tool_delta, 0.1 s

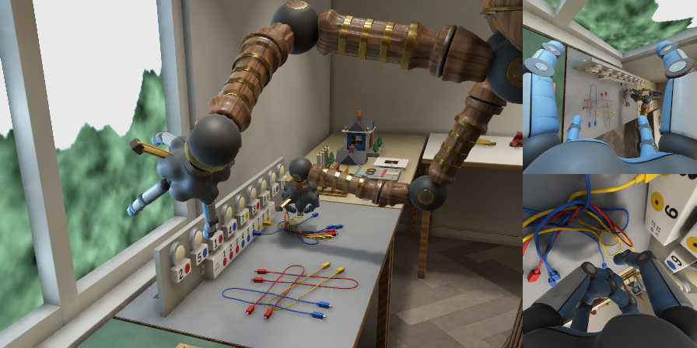R 131 681 1768, 4 77 64, 5 -64 77, 0, tips 0 18 151, 23 0 179, 0 -24 110, -23 0 179. L -170 309 955, -33 51 79, -47 -82 33, 195, tips 0 110 179, 110 0 179, 0 -110 179, -110 0 179. Base. Camera 747, -1 29 96, 100 3 0

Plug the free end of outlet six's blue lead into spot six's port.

R481524520500482521500t500504496i500500500m500498504r500500500 L500500500 B500500500
